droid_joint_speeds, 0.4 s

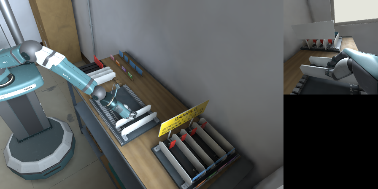R joints -40 55 71 1 64, 645 535 95, 2 72 -69, 99 -11 -8, 0, tips 15 40 124, 24 52 125, 6 53 124. Torso joints 589. Base. Camera 1183 122 948, -53 45 -72, 59 81 7

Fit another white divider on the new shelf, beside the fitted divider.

[-0.01, 0.01, 0.01, -0.01, 0.00, 1.00, 0.002, 0.009, -0.004, -0.002, -0.004, -0.002, 0.000, -0.003, -0.001, 0.000, 0.000, 0.000, 0.000]
